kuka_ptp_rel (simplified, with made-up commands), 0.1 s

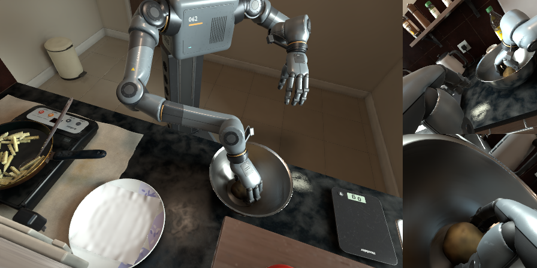R joints 48 41 -54 90 35 -62 48, 682 -119 891, 0 0 -100, 99 16 0, 55, tips 17 11 124, 27 81 125, 6 84 124, -16 83 121. L joints 25 62 -20 143 47 -72 40, 504 121 1090, 23 -13 -97, -85 45 -26, 96, tips 17 13 122, 29 -106 123, 6 -107 125, -18 -107 121. Torso joints 663. Camera 883 -445 1577, -53 33 -78, 45 89 7

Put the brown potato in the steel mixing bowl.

R: GRIP(58.0)
R: SET_thumb({thumb_x 0.8, thumb_y -2.1, thumb_z 0.1})
R: SET_index({index_x 0.0, index_y 3.6, index_z 0.3})
R: SET_middle({middle_x 0.0, middle_y 3.3, middle_z 0.2})
R: SET_ring({ring_x 0.0, ring_y 3.2, ring_z 0.1})
